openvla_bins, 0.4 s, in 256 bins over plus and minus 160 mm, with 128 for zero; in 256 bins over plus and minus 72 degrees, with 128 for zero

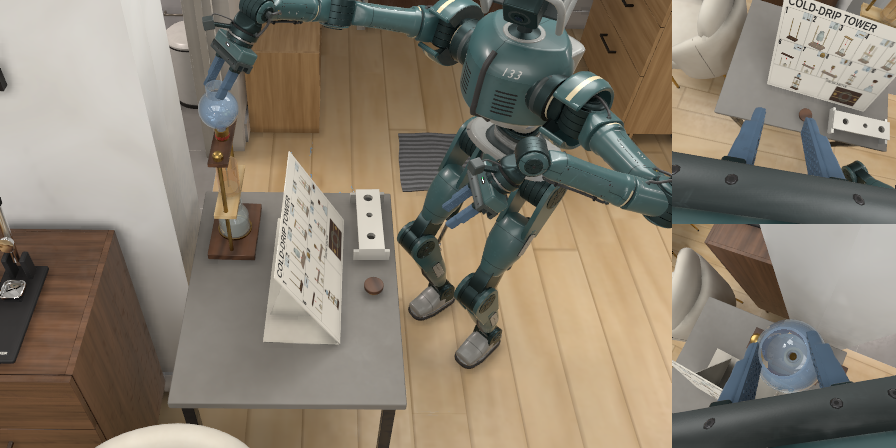R -278 -313 1554, -50 78 37, -57 -62 54, 47. L 241 -21 1413, -66 52 54, -3 -74 67, 39. Base. Camera 1450, 2 -67 -74

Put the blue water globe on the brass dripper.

127 137 137 128 128 128 86 128 128 128 128 128 128 90 128 128 128
